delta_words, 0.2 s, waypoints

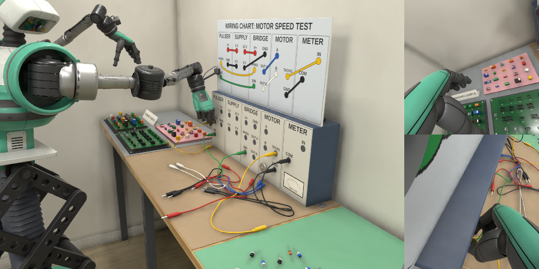R 26 390 1375, 8 92 39, 35 34 -87, 0, tips 13 38 124, 16 58 126, 7 44 63, -10 42 57, -21 41 52. L -321 157 1489, 0 100 0, -70 0 -71, 96, tips 15 12 123, 21 -106 124, 4 -106 125, -13 -107 122, -28 -104 102. Base. Camera 510, 0 31 95, 100 1 0

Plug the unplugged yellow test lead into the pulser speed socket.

R right 1 down 2 away 1 tipaway 0t507521492i505476490m500501500r499501499l500501499 L right 1 B500500500
